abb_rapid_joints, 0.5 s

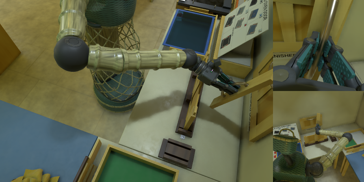R joints 98 40 66 107 2 51 114, 929 -90 307, 95 20 -24, 17 -97 -15, 10. Torso joints 796. Camera 952 -695 1003, -37 38 -85, 71 70 0
MoveAbsJ [98.0,40.0,65.7,106.7,2.1,51.4,113.9], vmax, fine, tool0;
g_MoveTo 10.1;
Set_torso [796.5];

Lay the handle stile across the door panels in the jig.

MoveAbsJ [100.7,39.9,60.6,111.7,-14.4,59.3,103.8], vmax, fine, tool0;
g_MoveTo 5.7;
